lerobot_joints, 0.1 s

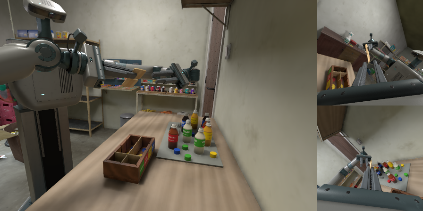R joints 76 37 -65 122 -103 29 -120, 566 82 1153, 24 96 -17, 60 -28 -75, 3. L joints 84 62 -83 87 -6 79 -39, 561 237 1136, -24 -97 -5, -65 13 75, 26. Torso joints 646. Base. Camera 978 -325 1180, -56 79 -24, 81 59 4
{"right_j1.pos": 76.0, "right_j2.pos": 37.4, "right_j3.pos": -65.4, "right_j4.pos": 121.7, "right_j5.pos": -102.8, "right_j6.pos": 29.4, "right_j7.pos": -119.9, "right_grip.pos": 2, "left_j1.pos": 84.2, "left_j2.pos": 61.7, "left_j3.pos": -82.9, "left_j4.pos": 87.4, "left_j5.pos": -6.0, "left_j6.pos": 78.7, "left_j7.pos": -39.0, "left_grip.pos": 20, "t1.pos": 646.2, "forward.pos": 0.0, "left.pos": 0.0, "turn_left.pos": 0.0}

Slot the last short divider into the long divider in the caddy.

{"right_j1.pos": 82.4, "right_j2.pos": 35.7, "right_j3.pos": -69.3, "right_j4.pos": 119.4, "right_j5.pos": -98.0, "right_j6.pos": 40.3, "right_j7.pos": -119.5, "right_grip.pos": 0, "left_j1.pos": 87.9, "left_j2.pos": 62.9, "left_j3.pos": -84.7, "left_j4.pos": 83.1, "left_j5.pos": -16.5, "left_j6.pos": 85.8, "left_j7.pos": -37.7, "left_grip.pos": 20, "t1.pos": 646.1, "forward.pos": 0.0, "left.pos": -0.1, "turn_left.pos": 0.0}
